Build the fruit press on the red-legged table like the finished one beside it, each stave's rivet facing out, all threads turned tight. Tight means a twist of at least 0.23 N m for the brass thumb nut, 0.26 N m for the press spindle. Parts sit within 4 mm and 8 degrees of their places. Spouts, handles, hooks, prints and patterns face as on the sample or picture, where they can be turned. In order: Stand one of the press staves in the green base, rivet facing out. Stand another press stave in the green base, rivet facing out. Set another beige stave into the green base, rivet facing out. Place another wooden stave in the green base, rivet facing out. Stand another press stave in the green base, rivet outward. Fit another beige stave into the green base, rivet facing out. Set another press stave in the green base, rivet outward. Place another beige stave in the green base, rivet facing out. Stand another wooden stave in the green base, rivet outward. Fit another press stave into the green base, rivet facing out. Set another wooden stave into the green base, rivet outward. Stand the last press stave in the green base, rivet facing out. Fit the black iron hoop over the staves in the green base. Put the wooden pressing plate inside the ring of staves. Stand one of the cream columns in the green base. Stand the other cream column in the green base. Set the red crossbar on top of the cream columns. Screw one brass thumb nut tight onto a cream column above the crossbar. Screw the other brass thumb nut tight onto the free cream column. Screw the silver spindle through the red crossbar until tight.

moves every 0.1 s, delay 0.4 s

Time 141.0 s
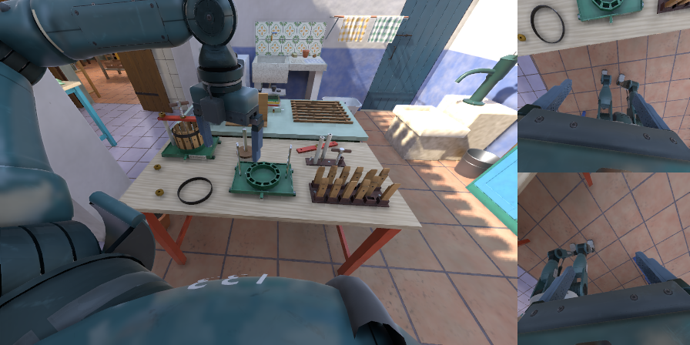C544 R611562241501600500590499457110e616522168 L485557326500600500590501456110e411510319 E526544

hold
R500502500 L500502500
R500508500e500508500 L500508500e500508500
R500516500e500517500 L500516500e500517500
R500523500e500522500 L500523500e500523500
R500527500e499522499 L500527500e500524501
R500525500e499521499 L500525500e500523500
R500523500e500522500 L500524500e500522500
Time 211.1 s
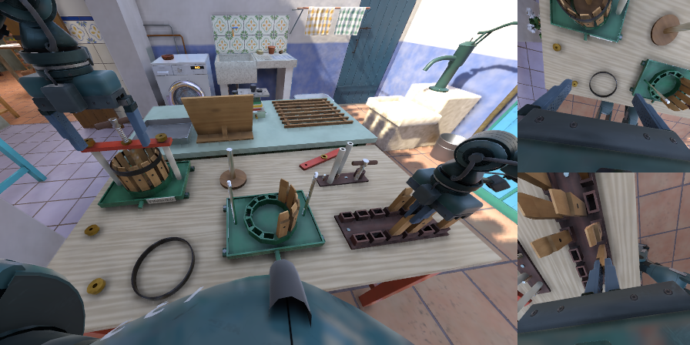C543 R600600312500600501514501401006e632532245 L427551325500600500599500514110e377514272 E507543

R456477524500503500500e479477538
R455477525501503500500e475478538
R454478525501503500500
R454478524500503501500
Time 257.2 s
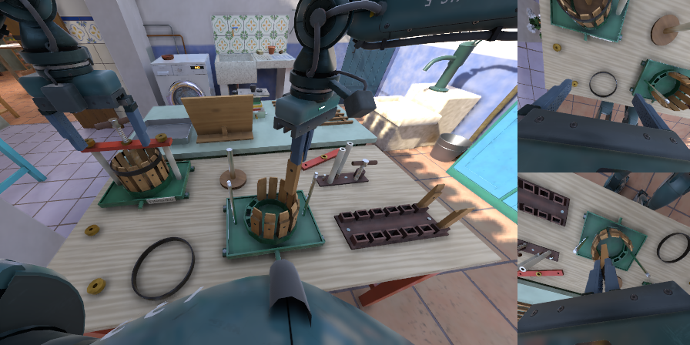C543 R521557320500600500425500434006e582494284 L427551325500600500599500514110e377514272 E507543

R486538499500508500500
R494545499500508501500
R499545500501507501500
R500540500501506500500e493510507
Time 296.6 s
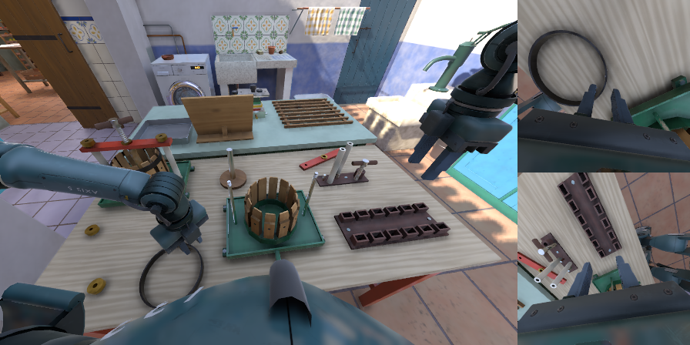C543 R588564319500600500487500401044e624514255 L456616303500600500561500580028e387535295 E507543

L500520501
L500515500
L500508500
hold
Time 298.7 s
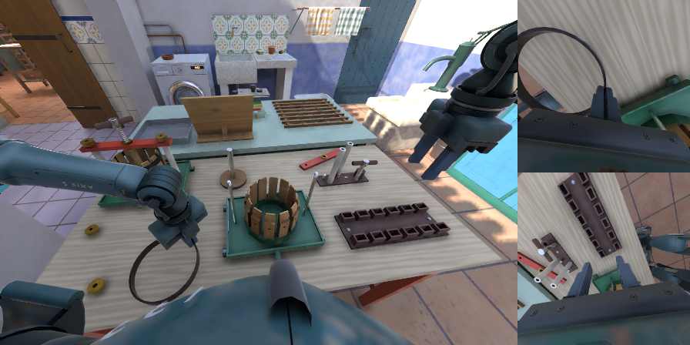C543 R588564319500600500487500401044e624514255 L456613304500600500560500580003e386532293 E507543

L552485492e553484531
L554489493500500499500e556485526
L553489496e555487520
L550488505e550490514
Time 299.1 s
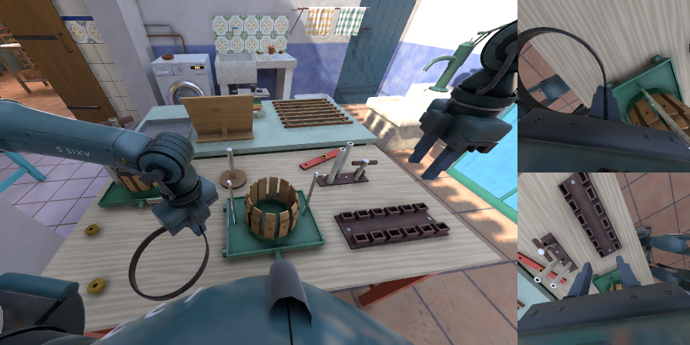C543 R588563319500600500487500401044e624514255 L468594302500600500560500580003e395522300 E507543

L545488514
L537489525
L530489534
L524489543
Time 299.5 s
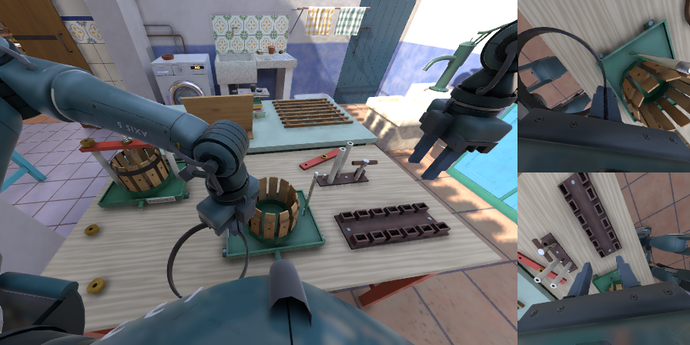C543 R588564319500600500487500401044e624514255 L490589299500600500560500580003e419516311 E507543

L521489548
L519490550
L518491550
L516493545
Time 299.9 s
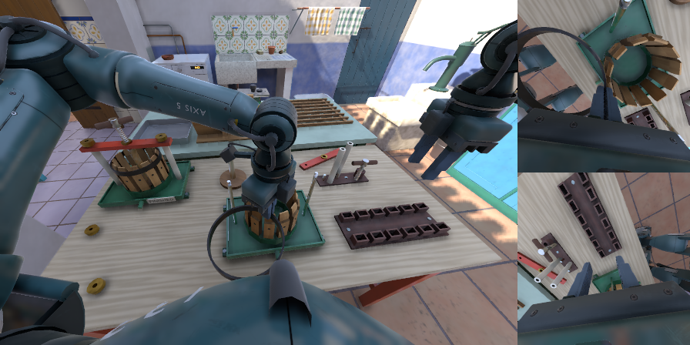C543 R588564319500600500487500401044e624514255 L507584308500600500560500580003e433515315 E507543

L514496538500500501500
L509501524
L504505511
L500507503
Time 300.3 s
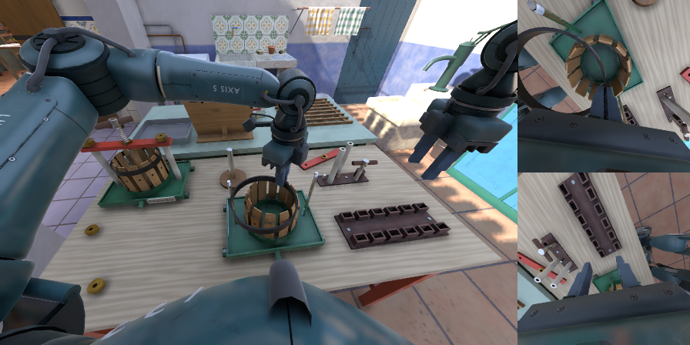C543 R588564319500600500487500401044e624514255 L516580329501600500561500580003e442518316 E507543

L499505501
L499504500
L499503500
hold
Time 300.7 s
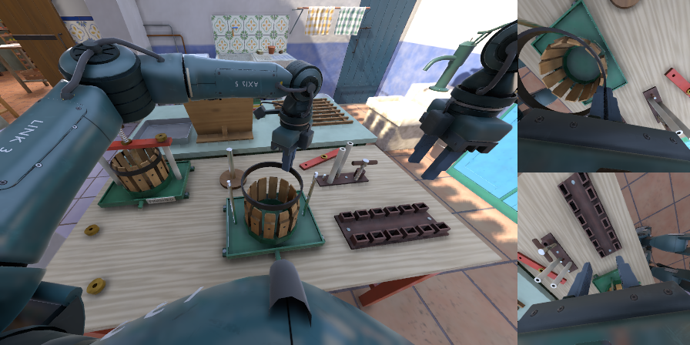C543 R588564319500600500487500401044e624514255 L520580340500600500561500580003e449521317 E507543

L500500500
hold
hold
hold
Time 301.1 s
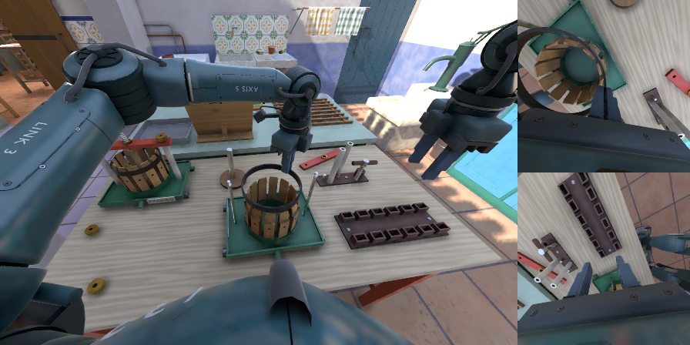C543 R588564319500600500487500401044e624514255 L520582340500600501561499580003e448522317 E507543

L503507499
L505515500
L504515500
L502508500e503501500
L500505500
L500504500
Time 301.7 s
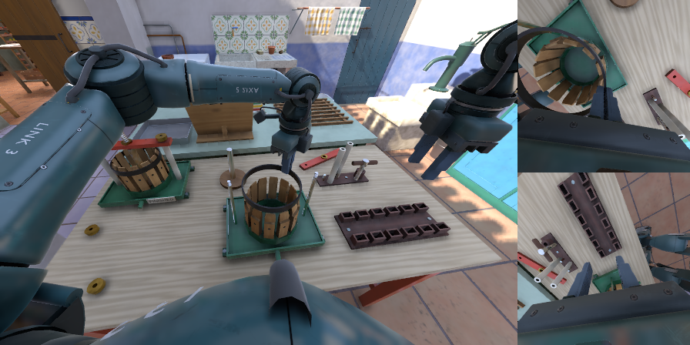C543 R588564319500600500487500401044e624514255 L521583340500600501561499580003e449522317 E507543

L500503500
L500502500
L500501499
hold
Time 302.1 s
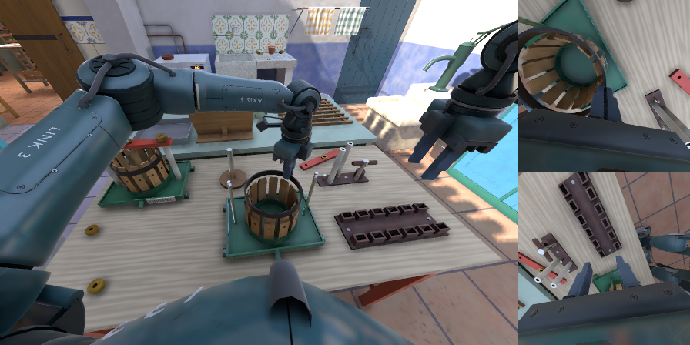C543 R588564319500600500487500401044e624514255 L522588340500600501561500580003e450524317 E507543

hold
hold
L500501500500500500513
hold
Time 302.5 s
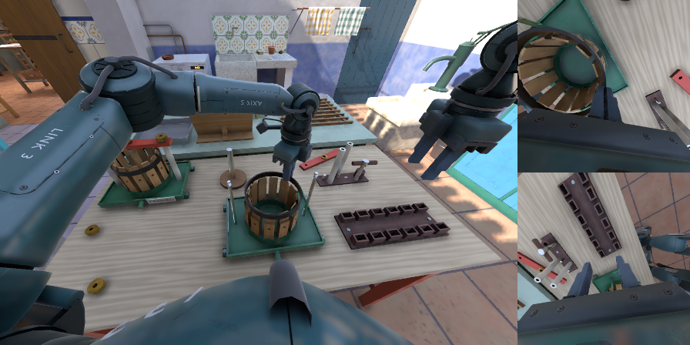C543 R588564319500600500487500401044e624514255 L522589340500600500561500580003e451525318 E507543

hold
hold
L499497501
L498489501
L491484507500498500509
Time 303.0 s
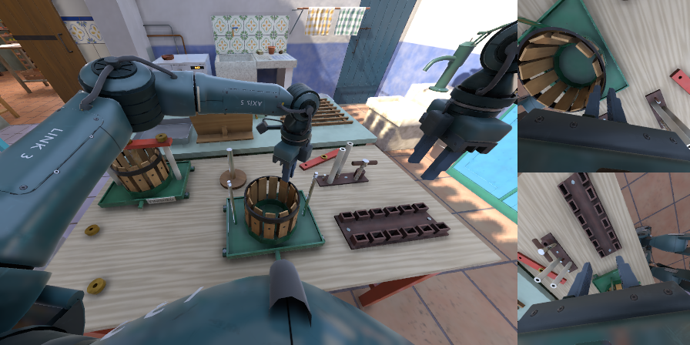C543 R588564319500600500487500401044e624514255 L522589340500600501561499580013e450525318 E507543

L479487515500495500500
L468493524500491500519
L461497529500488500500
L458498531500486500507
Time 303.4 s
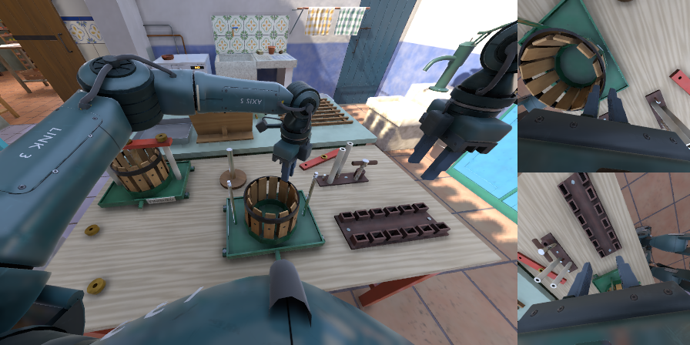C543 R588564319500600500487500401044e624514255 L521587340500600500561500580016e450524317 E507543

L457499531500485500500
L456499531500485501500
L457499531500485501500
L458499531500485500500
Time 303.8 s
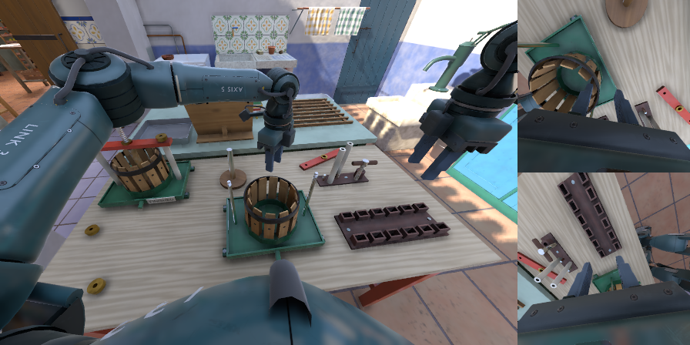C543 R588564319500600500487500401044e624514255 L512584348500600500553500585039e441523318 E507543

L459500530500487500500e488501498
L464501526500490500500
L473502520500493500500
L482505513500495501500
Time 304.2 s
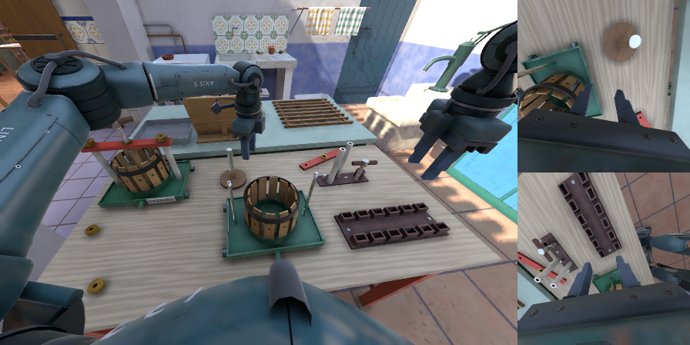C543 R588564319500600500487500401044e624514255 L491583363500600500531500595042e432524317 E507543

L490507507
L496508503
L499507501
L500505500
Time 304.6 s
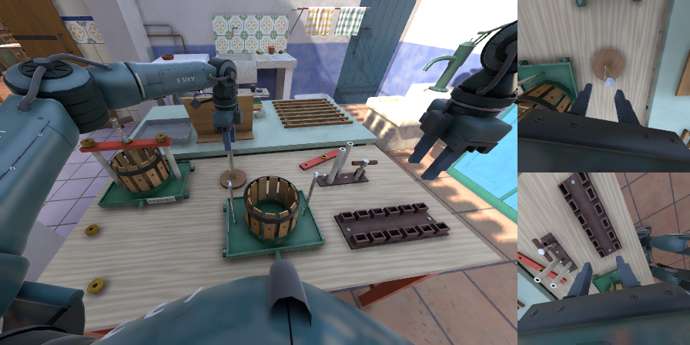C543 R588564319500600500487500401044e624514255 L476583374501600500515500599042e428525317 E507543

hold
hold
hold
L503510500
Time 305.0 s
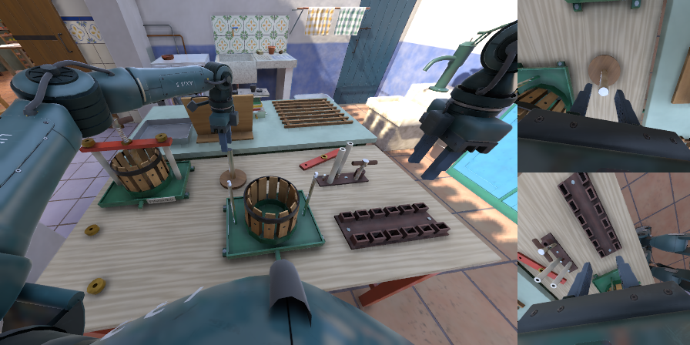C543 R588564319500600500487500401044e624514255 L473586376500600500513500599042e428527317 E507543

L505520501
L505528501
L503527501
L501520500
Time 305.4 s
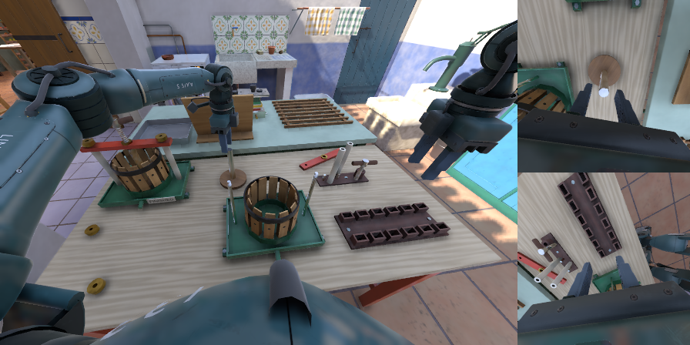C543 R588564319500600500487500401044e624514255 L473587376500600500513500599042e428527317 E507543

L500511500
hold
L500501500
L500500500500500500460
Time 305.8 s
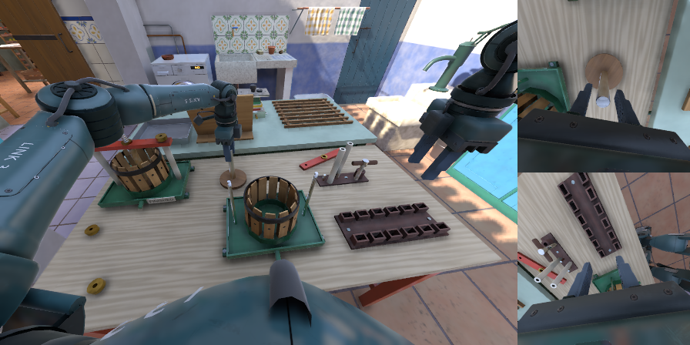C543 R588564319500600500487500401044e624514255 L475598376500600500513500599042e429532318 E507543

L500500500500500500460
L500500500500500500461
hold
hold
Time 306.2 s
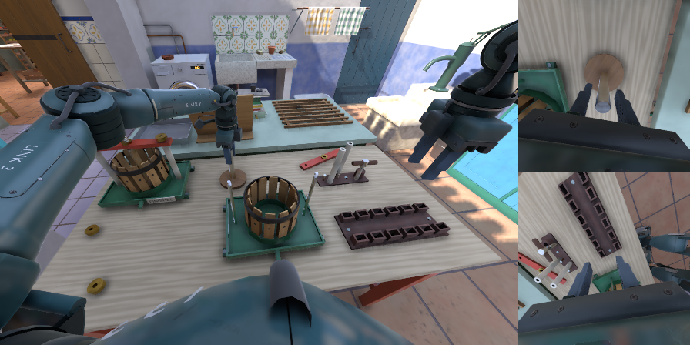C543 R588564319500600500487500401044e624514255 L475600377500600500513500599042e429534318 E507543

L500500499
L500498499
L500487500
L500472500
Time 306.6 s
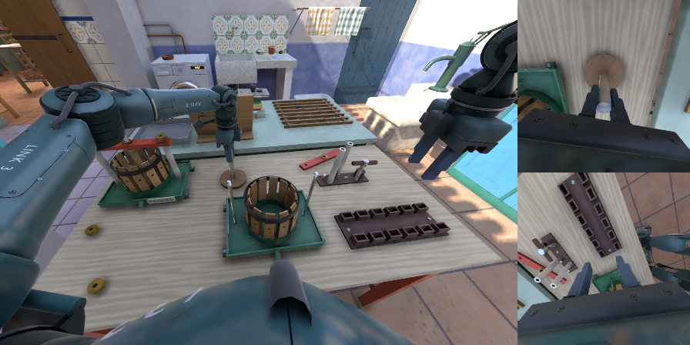C543 R588564319500600500487500401044e624514255 L475600377500600500513500599020e429534318 E507543

L501456501
L501446500
L502444499
L504447495
